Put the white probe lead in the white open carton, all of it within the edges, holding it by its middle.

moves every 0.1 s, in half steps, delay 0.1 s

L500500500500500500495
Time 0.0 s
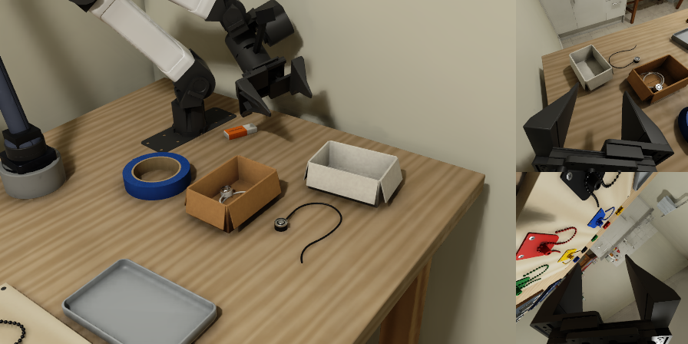C532 R399604351580537453560445558075 L511607469542551425409518462075

L494500494508508496500
L484502486518520492493
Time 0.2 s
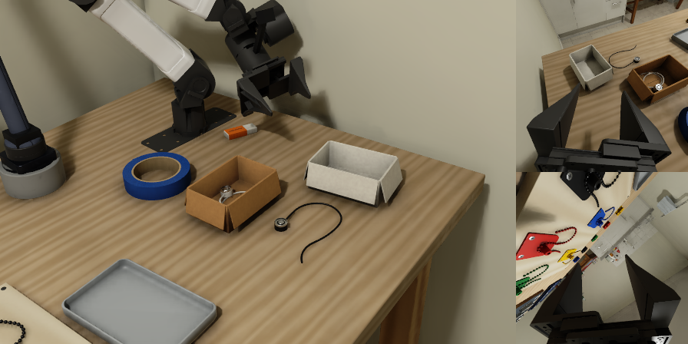C532 R399604351580537453560445558075 L511607469541551425409519463070

L477502477532534485500
L469504469545546479491
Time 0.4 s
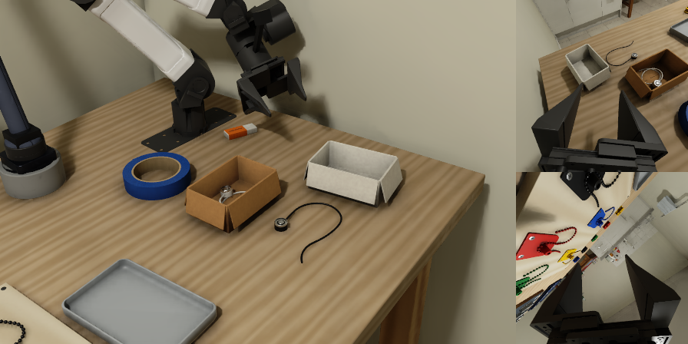C532 R399604351580537453560445558075 L509607468537555425407523471063

L465506465551554475500
L465508465551558473493
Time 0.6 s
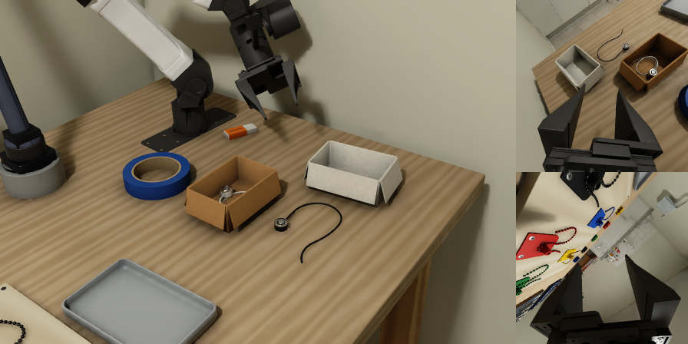C532 R399604351580537453560445558075 L506607464529564429406533491054

L467508467551560471500
L471508469549560469492
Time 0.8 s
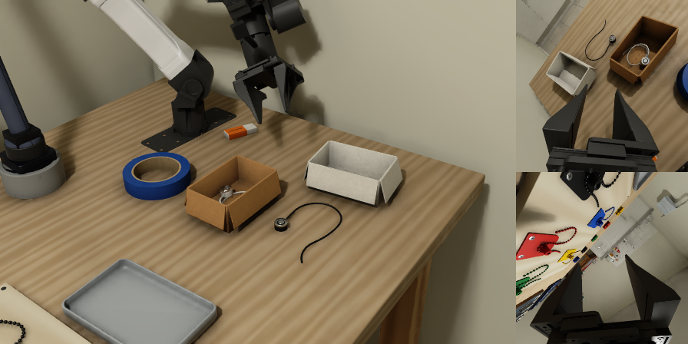C532 R399604351580537453560445558075 L502608461522574436410540516047

L473508469547562465500
L473508471545564465493
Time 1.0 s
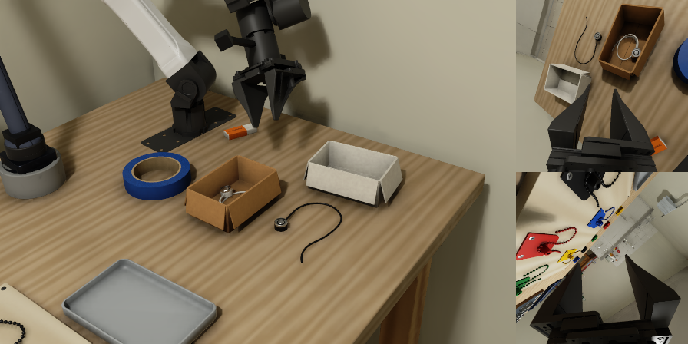C532 R399604351580537453560445558075 L499609458517581444420544541039

L475508471543564465500
L477508473543564463493
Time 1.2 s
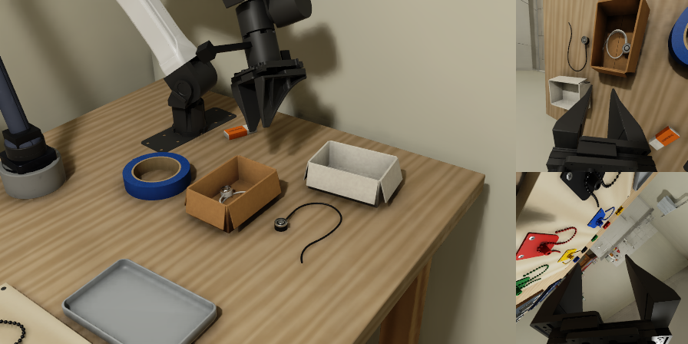C532 R399604351580537453560445558075 L496610456515587453436545563032

L479508475541564461500
L481508475539566461496
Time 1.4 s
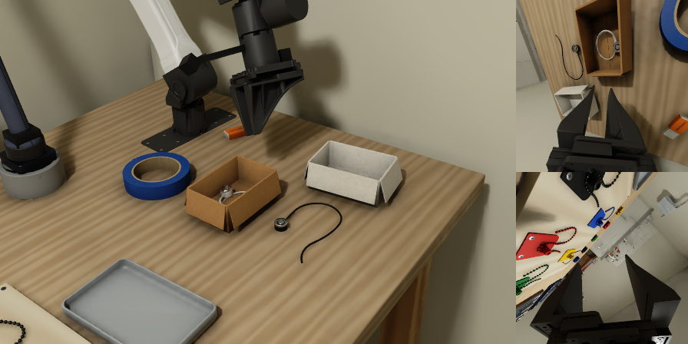C532 R399604351580537453560445558075 L494611453517591462457542580025

L481510475537566461500
L483510478537566459500
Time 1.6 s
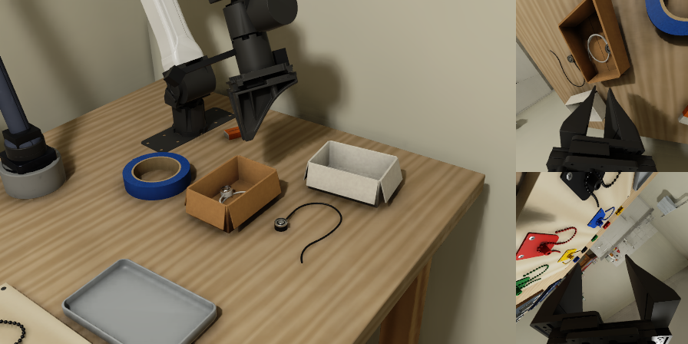C532 R399604351580537453560445558075 L492612451521593469481535592021

L485510480535566459500
L487508480531564461497
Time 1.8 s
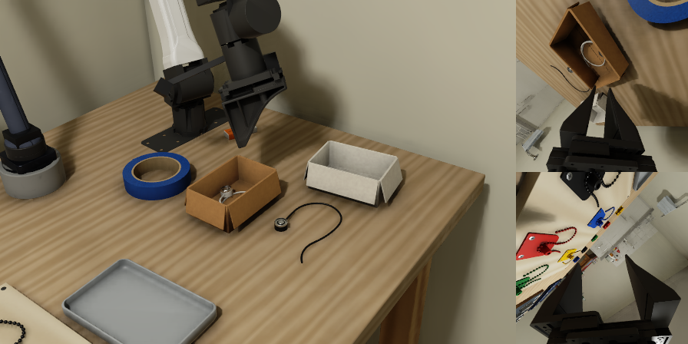C532 R399604351580537453560445558075 L490613449527593475505524597021

L488508482527556467500
L490506484523544471500
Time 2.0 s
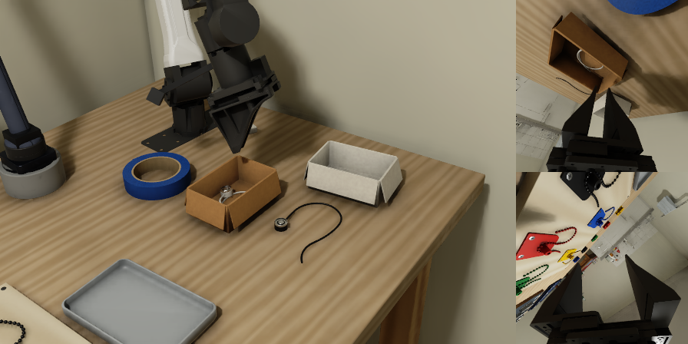C532 R399604351580537453560445558075 L489614448534592478528512595018

L494504488515530478500
L496500492
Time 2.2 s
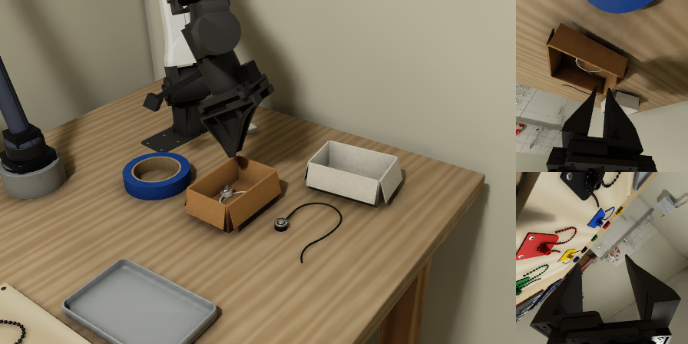C532 R399604351580537453560445558075 L488615447539590480541502591018

hold
hold
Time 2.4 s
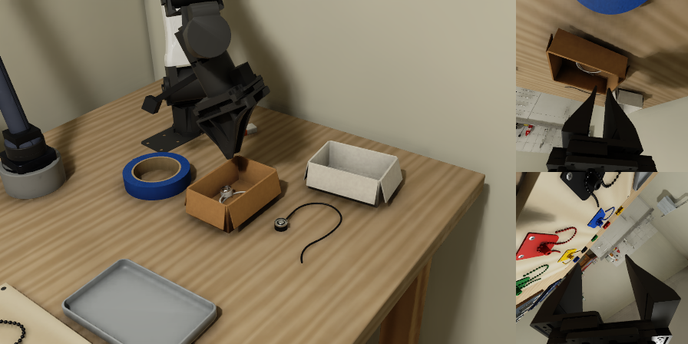C532 R399604351580537453560445558075 L488615446540589480544500590018

L514520490502500500500
L524542487506500502500
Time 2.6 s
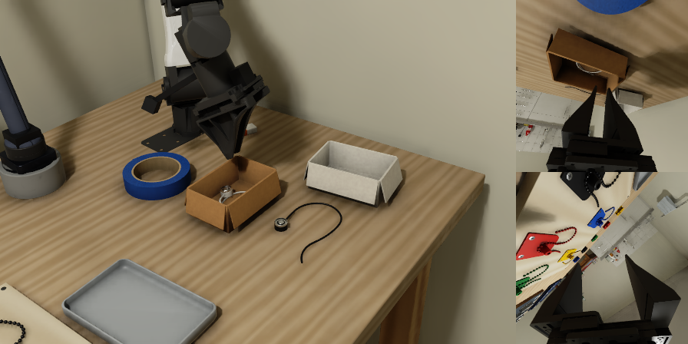C532 R399604351580537453560445558075 L488615446540589480544500590018

L528564487
L524570495504498502500
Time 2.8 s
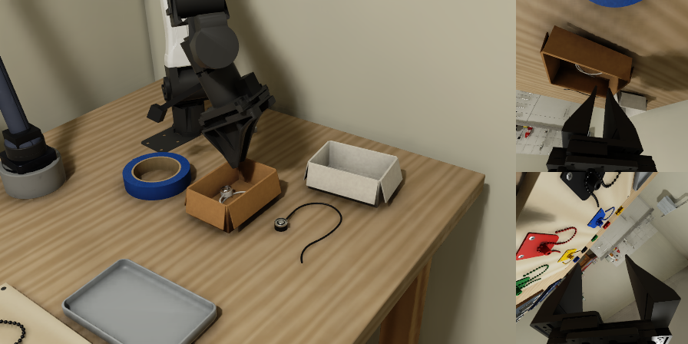C532 R399604351580537453560445558075 L491620444540590482544499590018

L516566496
L508554498502500502500
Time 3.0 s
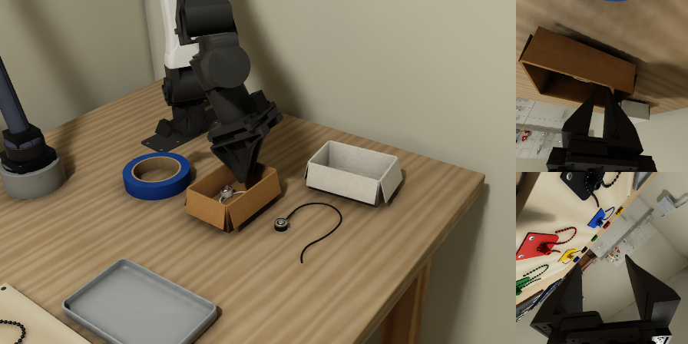C532 R399604351580537453560445558075 L493626444540590483543498590018

L504536498
L502522500
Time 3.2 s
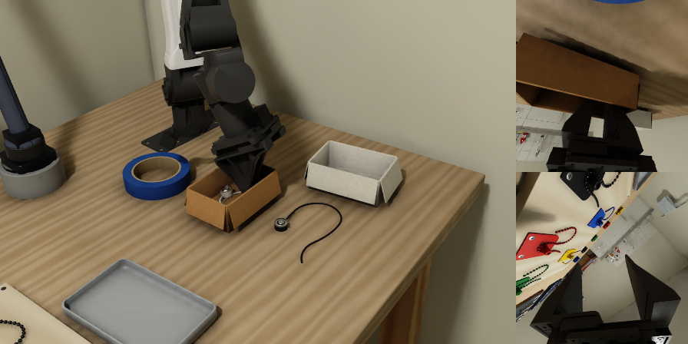C532 R399604351580537453560445558075 L493631443539590483543498590018

hold
L502514500500500500482
hold
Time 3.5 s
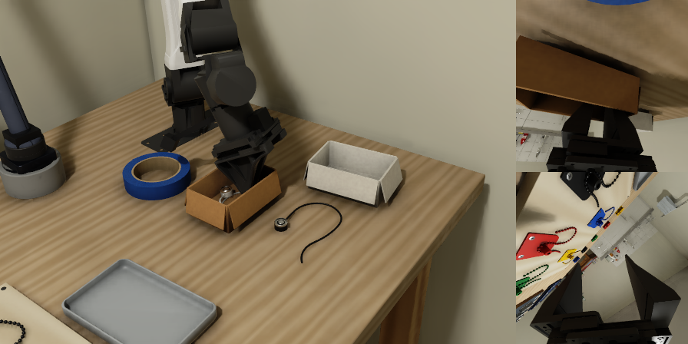C532 R399604351580537453560445558075 L493631443539590483544498590018

hold
hold
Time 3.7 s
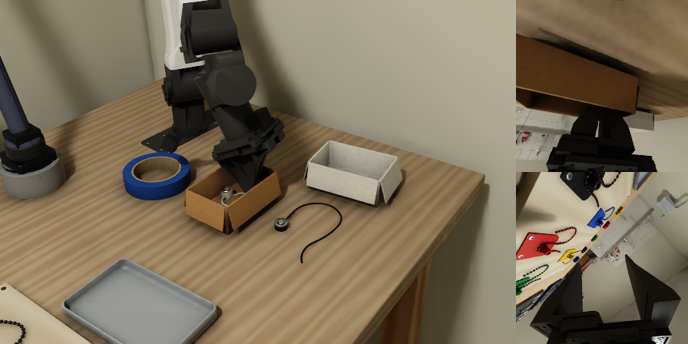C532 R399604351580537453560445558075 L494631443540590482544499590000

hold
hold
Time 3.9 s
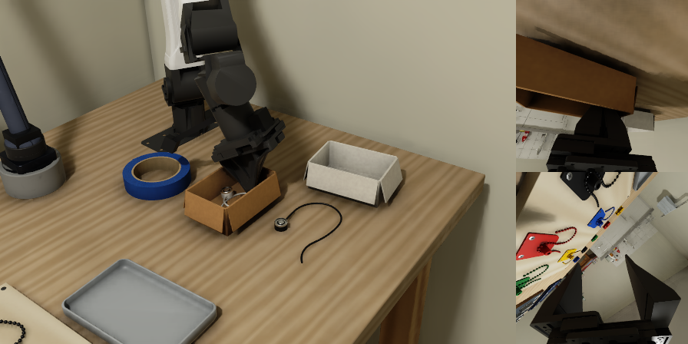C532 R399604351580537453560445558075 L494631443540590482544499590000

L496492506500500498500
L494470504498500492500
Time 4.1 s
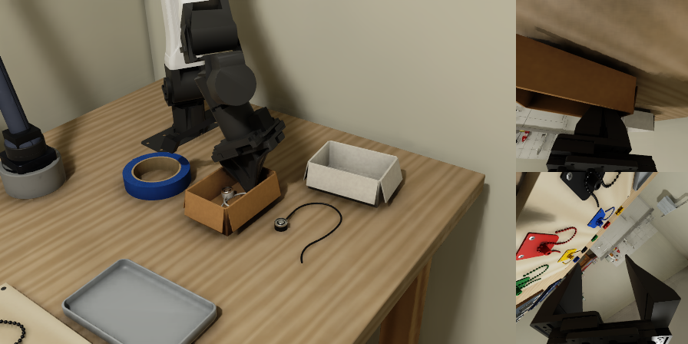C532 R399604351580537453560445558075 L494631443540590482544499590000

L496440500494500484500
L496418490489500478500
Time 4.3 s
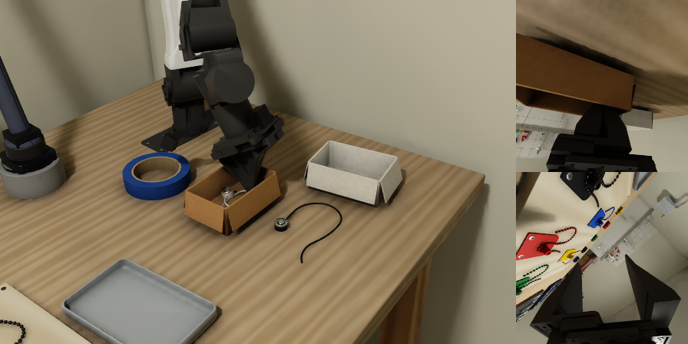C532 R399604351580537453560445558075 L493629443542589482544498590000

L498412486487500476500
L498426488489500480500
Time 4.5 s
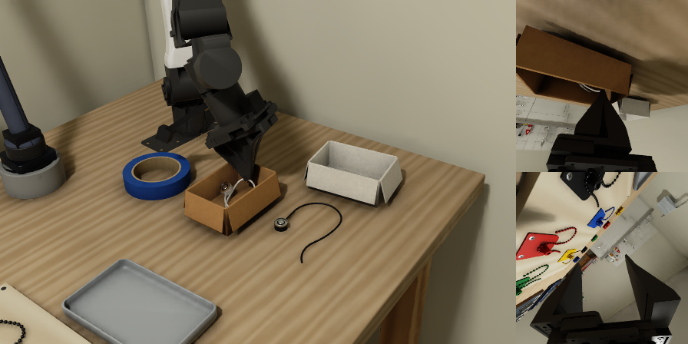C532 R399604351580537453560445558075 L493622443547586479544497590000

L498456496
L500480500
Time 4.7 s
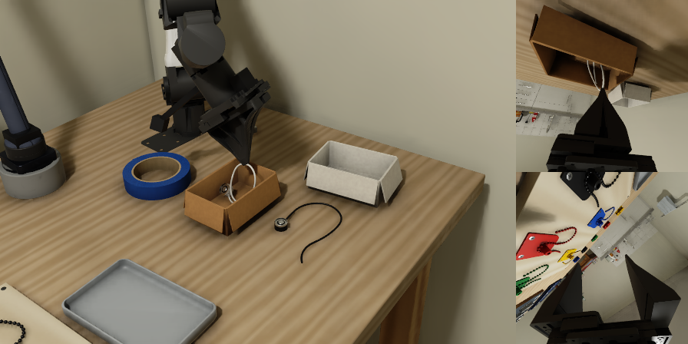C532 R399604351580537453560445558075 L493615441553581476544498590000

hold
hold
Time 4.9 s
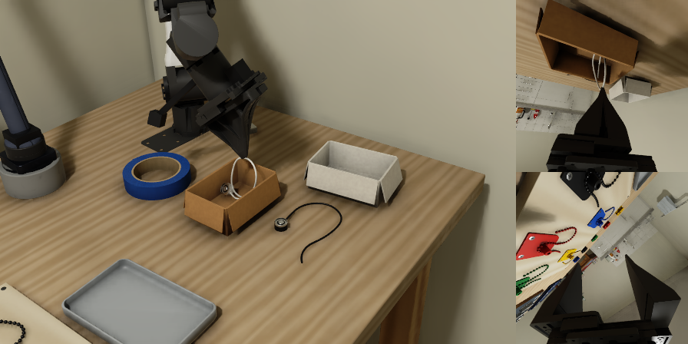C532 R399604351580537453560445558075 L493613442554580476544498590000

hold
hold
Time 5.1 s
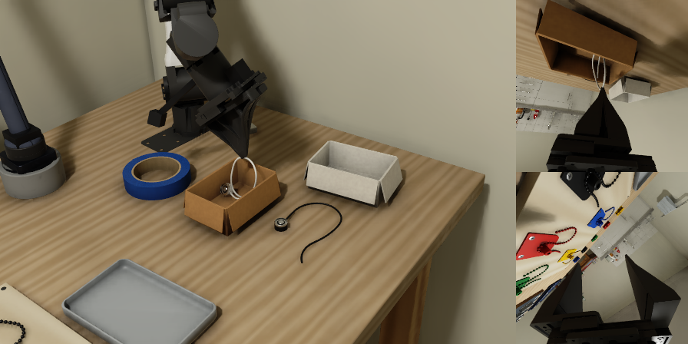C532 R399604351580537453560445558075 L492613442554580476544497590000

L502494498498498498500
hold
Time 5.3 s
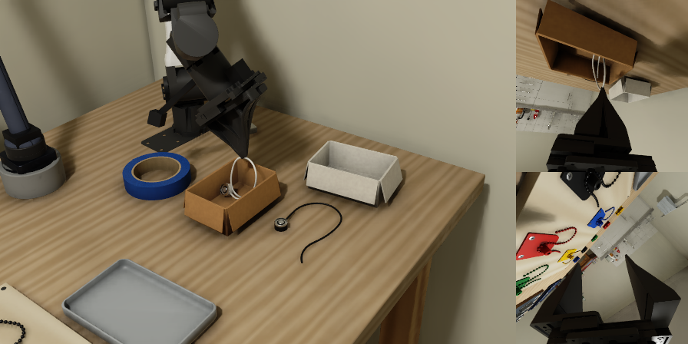C532 R399604351580537453560445558075 L492613442554580476544498590000

hold
hold
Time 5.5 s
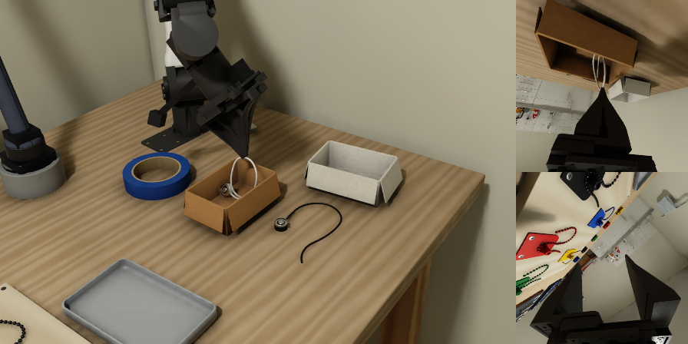C532 R399604351580537453560445558075 L493613442555580476544498590000

L500494498
hold
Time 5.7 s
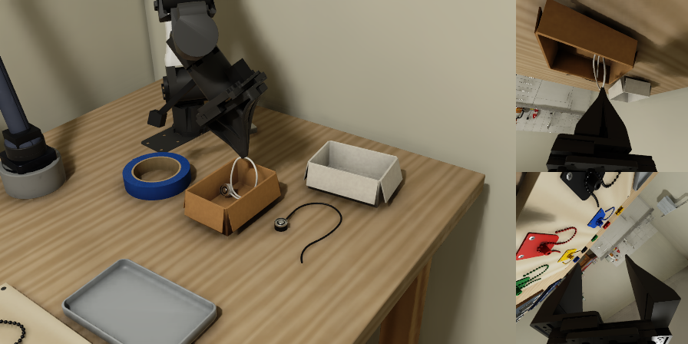C532 R399604351580537453560445558075 L493613442555580476544498590000

hold
hold
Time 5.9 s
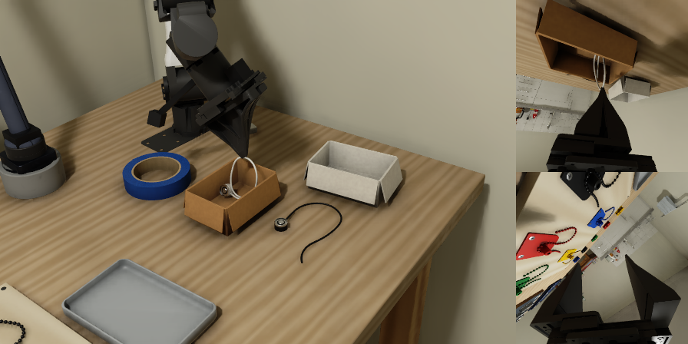C532 R399604351580537453560445558075 L492613442555580476544498590000

hold
hold
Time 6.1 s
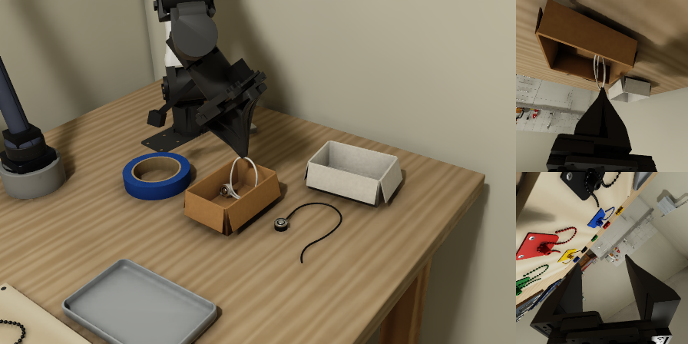C532 R399604351580537453560445558075 L492613442555580476544498590000

hold
hold
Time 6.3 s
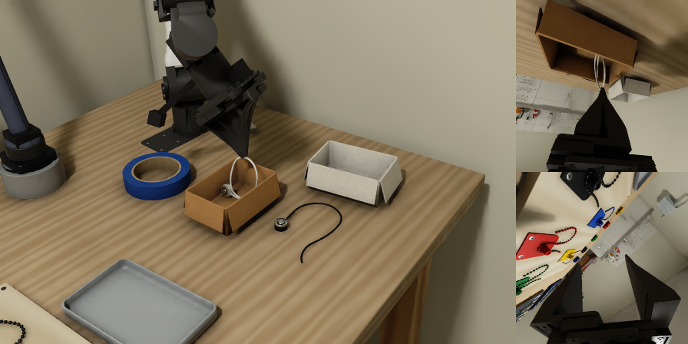C532 R399604351580537453560445558075 L492613442555580476544498590000

hold
hold
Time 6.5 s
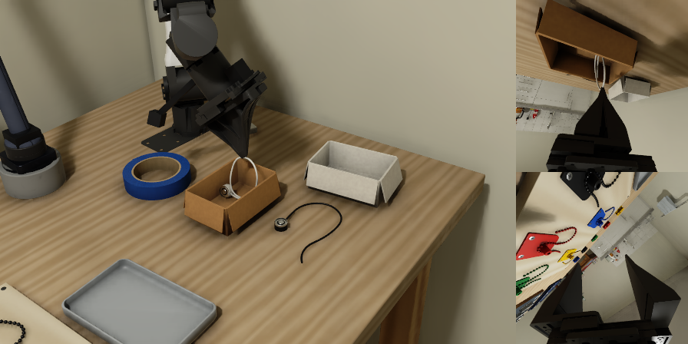C532 R399604351580537453560445558075 L492613442555580476544498590000

hold
hold
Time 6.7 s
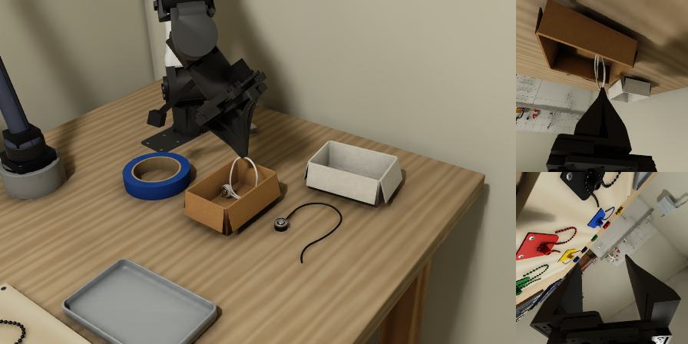C532 R399604351580537453560445558075 L492613442555580476544498590000

hold
hold
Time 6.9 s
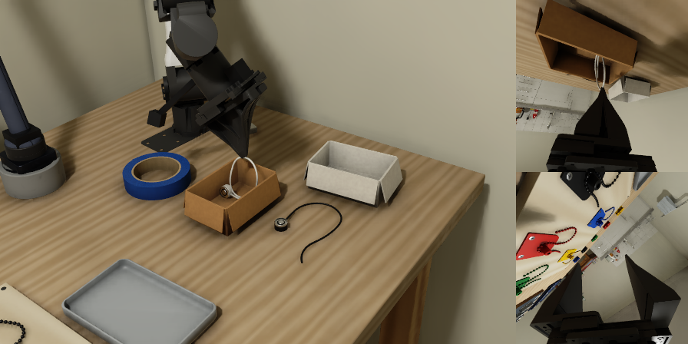C532 R399604351580537453560445558075 L492613442555580476544498590000

hold
hold
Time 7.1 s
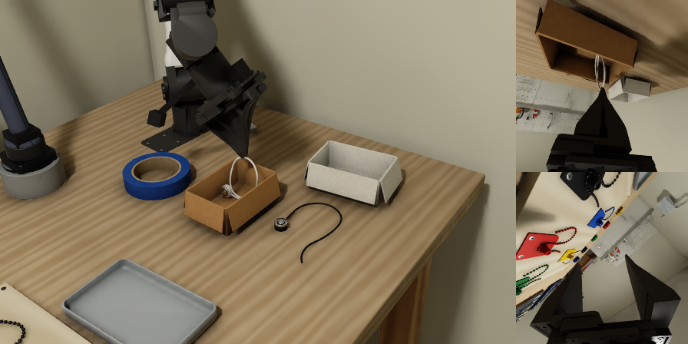C532 R399604351580537453560445558075 L492613442555580476544498590000

hold
hold
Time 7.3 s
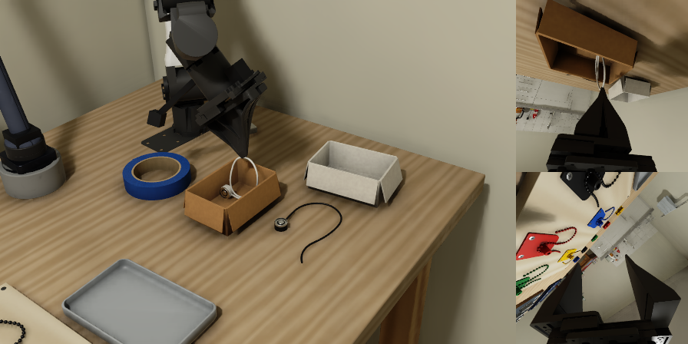C532 R399604351580537453560445558075 L492613442555580476544498590000

hold
hold
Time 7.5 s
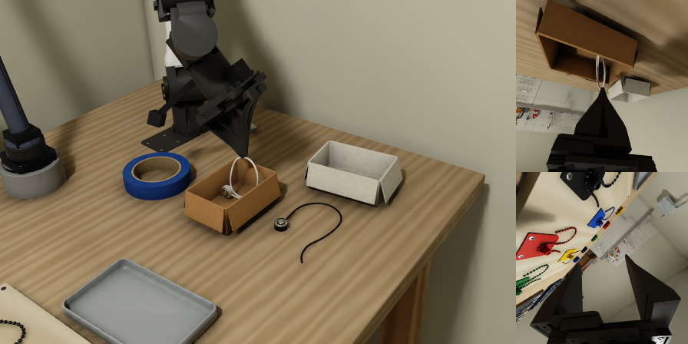C532 R399604351580537453560445558075 L492613442555580476544498590000

hold
L500470498496500494500
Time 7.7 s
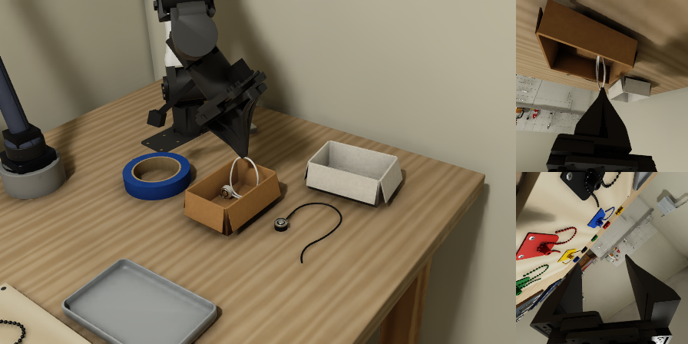C532 R399604351580537453560445558075 L492613442555580476544498590000

L496444500494500488500
L492416500490498484500
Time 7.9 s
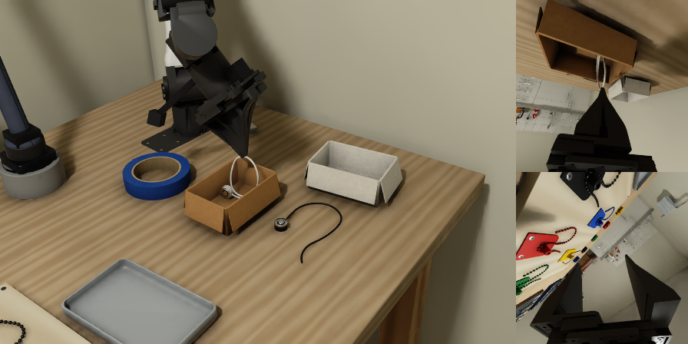C532 R399604351580537453560445558075 L492612442555580476544497590000

L490398502490498482500
L496388508489496478500
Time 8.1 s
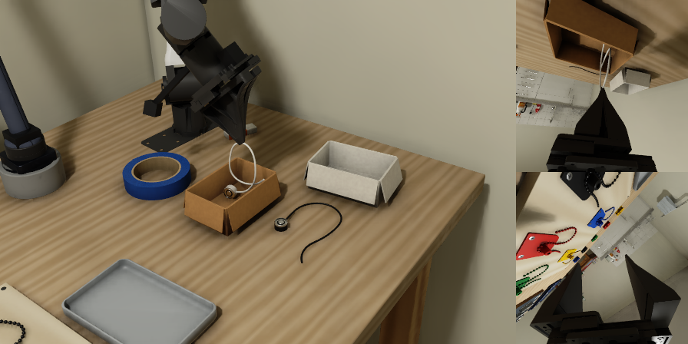C532 R399604351580537453560445558075 L492605442559576473544498590000

L508388514489496478500
L539408521491494480500
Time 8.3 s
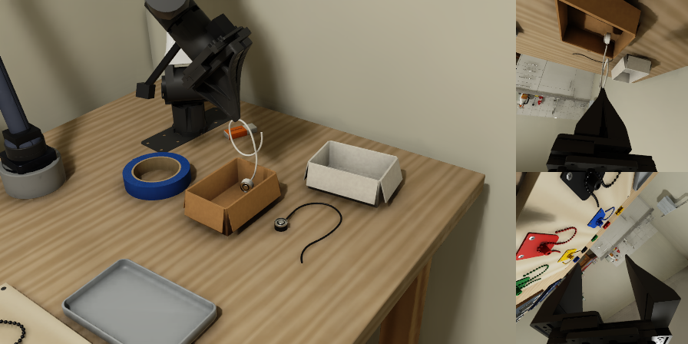C532 R399604351580537453560445558075 L491595442564571471543498590000

L573432524492492484500
L599462527496492488500
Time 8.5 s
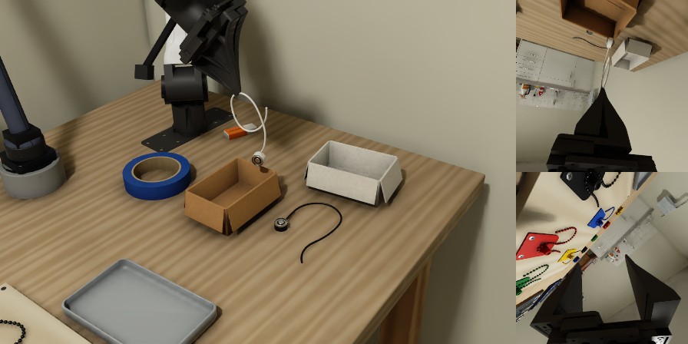C532 R399604351580537453560445558075 L493586443569566470542498591000

L609482527496494490500
L601500523496496494500
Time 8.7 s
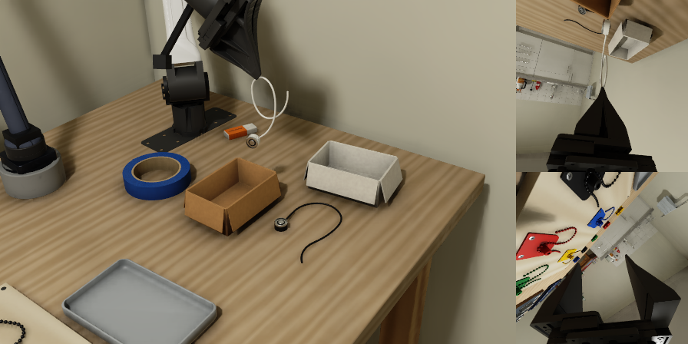C532 R399604351580537453560445558075 L502582446572563471539497592000

L590510520498496496500
L576510516
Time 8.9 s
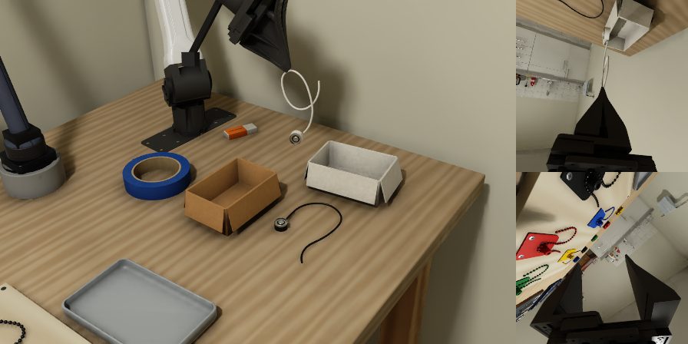C532 R399604351580537453560445558075 L512582448574561472537498593000

L564510512500498496500
L550510509500498498500
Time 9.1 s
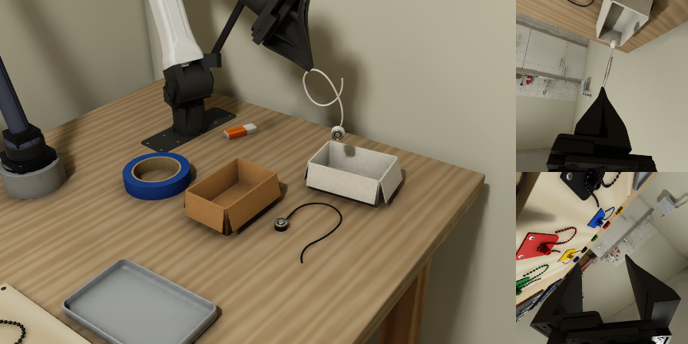C532 R399604351580537453560445558075 L519582450575560473536498593000

L536508507
L522506505
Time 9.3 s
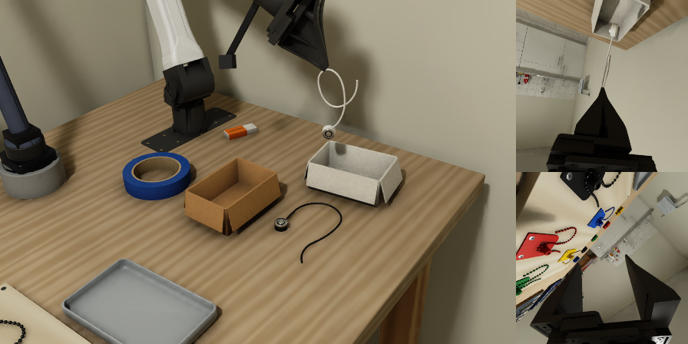C532 R399604351580537453560445558075 L524583451576559473535498594000

hold
hold
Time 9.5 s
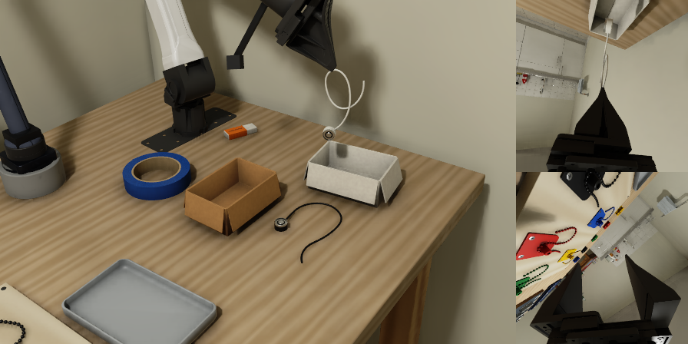C532 R399604351580537453560445558075 L527584451576560474534498594000

hold
hold
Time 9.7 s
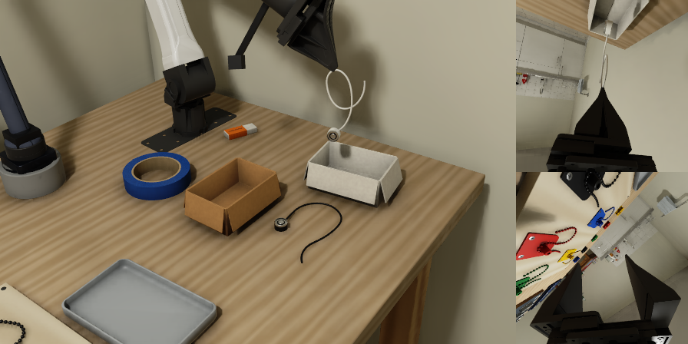C532 R399604351580537453560445558075 L527584451576560474534498594000

hold
hold
